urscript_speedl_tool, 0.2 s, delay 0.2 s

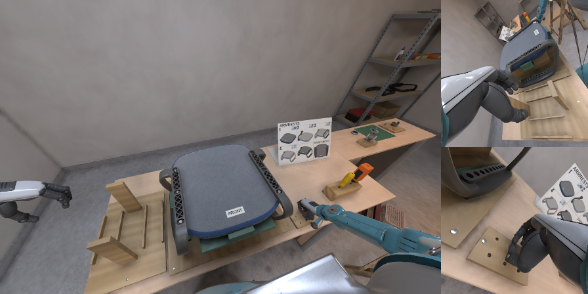R 432 778 353, 0 100 0, -16 0 99, 0, tips 18 34 107, 19 55 108, 7 44 69. L -474 402 190, 0 100 0, -76 0 -65, 50, tips 15 -14 124, 21 -79 125, 4 -79 125. Base. Head -17 41. Camera 788, 0 66 75, 100 0 0

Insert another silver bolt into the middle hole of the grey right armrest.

speedl(in_tool([0.001, -0.005, -0.010, 0.00, 0.00, 0.00]), a=5) # right
rq_move(252) # right
set_thumb([0.000, -0.015, 0.004]) # right
set_index([0.000, 0.010, 0.005]) # right
set_middle([0.000, 0.000, 0.011]) # right
speedl(in_tool([0.000, 0.000, 0.000, 0.00, 0.00, 0.00]), a=5) # left
rq_move(122) # left
set_thumb([0.000, 0.000, 0.000]) # left
set_index([0.000, 0.000, 0.000]) # left
set_middle([0.000, 0.000, 0.000]) # left
set_base([0.000, 0.000, 0.00])
set_head([0.00, 0.00])
